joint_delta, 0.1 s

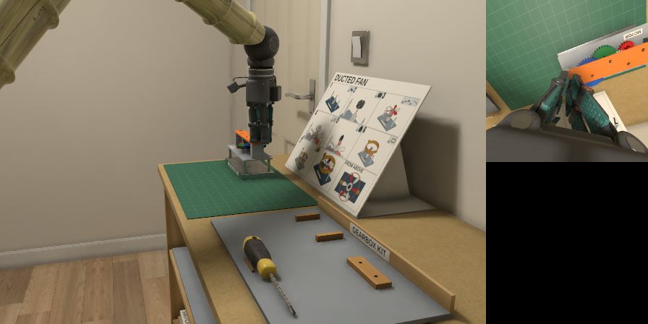R joints 140 1 -10 79 8 -61 67, 868 -319 113, 1 1 -100, 98 19 1, 7. Torso joints 484. Base. Camera -169 -917 360, 82 52 -25, 53 -85 -1

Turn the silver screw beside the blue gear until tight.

R493448436509585492728493 B500500500
